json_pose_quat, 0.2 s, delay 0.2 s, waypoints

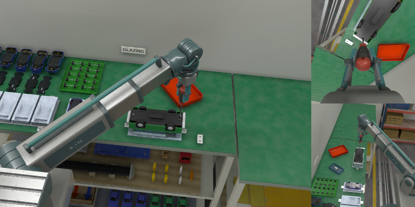R 493 -492 230, 0 0 -100, 80 60 0, 28. Base. Camera -562 -425 1337, 67 2 -74, 9 -99 5
{"arm": {"position": [0.493, -0.492, 0.230], "rotation": [0.001, 0.446, 0.895, 0.000], "gripper": 0.028}, "base": [0.000, 0.000, 0.000]}

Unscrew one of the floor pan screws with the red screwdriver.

{"arm": {"position": [0.491, -0.494, 0.228], "rotation": [0.001, -0.093, 0.996, 0.000], "gripper": 0.023}}
